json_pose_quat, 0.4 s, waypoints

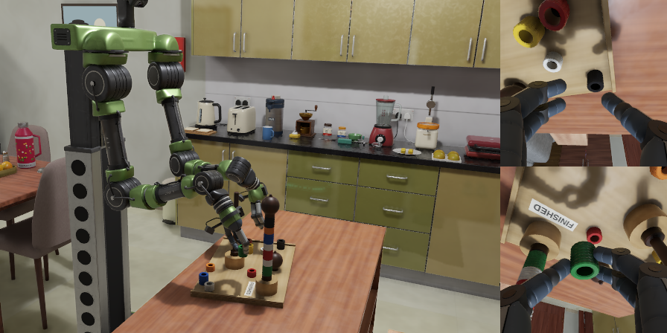R 574 -280 933, 29 27 -92, -69 72 -1, 22, tips 0 -21 145, 12 19 146, -12 19 146. L 588 3 914, 38 -10 -92, 26 97 0, 38, tips 0 28 145, 12 -27 147, -12 -27 147. Camera 922 -1560 1547, -24 94 -25, 97 26 3
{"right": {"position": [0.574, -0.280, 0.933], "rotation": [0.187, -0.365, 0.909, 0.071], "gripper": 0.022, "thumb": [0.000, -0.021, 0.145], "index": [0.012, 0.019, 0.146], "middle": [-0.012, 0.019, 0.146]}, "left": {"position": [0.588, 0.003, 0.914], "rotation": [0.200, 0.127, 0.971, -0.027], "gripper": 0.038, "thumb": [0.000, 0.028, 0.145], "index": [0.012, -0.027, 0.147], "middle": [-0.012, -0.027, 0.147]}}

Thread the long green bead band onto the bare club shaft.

{"right": {"position": [0.552, -0.246, 1.047], "rotation": [0.180, -0.408, 0.891, 0.083], "gripper": 0.007, "thumb": [0.000, -0.014, 0.143], "index": [0.012, 0.012, 0.144], "middle": [-0.012, 0.012, 0.144]}, "left": {"thumb": [0.000, 0.028, 0.146]}}
